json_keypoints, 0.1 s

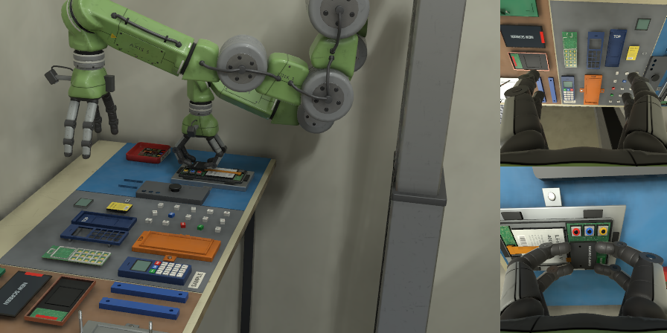R 438 -172 892, 0 0 -100, 100 0 0, 32, tips 18 -24 131, 18 23 131, -18 23 131, -18 -24 131. L 542 284 1110, 0 0 -100, 0 -100 0, 126, tips 18 74 147, 18 -74 147, -18 -74 147, -18 74 147. Base. Camera -27 1606 1616, 17 -92 -37, -98 -20 4
{"right": {"points": [438.1, -172.3, 1011.6, 412.5, -172.4, 891.6, 464.0, -172.5, 891.6], "thumb": [18.4, -24.2, 130.7], "index": [18.4, 23.3, 130.7], "middle": [-18.4, 23.2, 130.7], "ring": [-18.4, -23.9, 130.6]}, "left": {"points": [542.3, 283.5, 1230.0, 542.0, 210.5, 1110.0, 542.0, 356.6, 1110.1], "thumb": [18.4, 74.0, 146.6], "index": [18.4, -74.1, 146.5], "middle": [-18.4, -74.1, 146.5], "ring": [-18.4, 74.1, 146.5]}, "base": [0.0, 0.0, 0.000]}

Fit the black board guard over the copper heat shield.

{"right": {"points": [437.5, -172.9, 1006.4, 419.4, -173.0, 886.3, 456.0, -173.1, 886.4], "thumb": [18.4, -18.8, 128.4], "index": [18.4, 13.9, 126.6], "middle": [-18.4, 13.8, 126.7], "ring": [-18.4, -14.4, 127.0]}, "left": {"points": [542.3, 283.6, 1230.0, 542.0, 210.6, 1110.0, 542.0, 356.7, 1110.1]}}
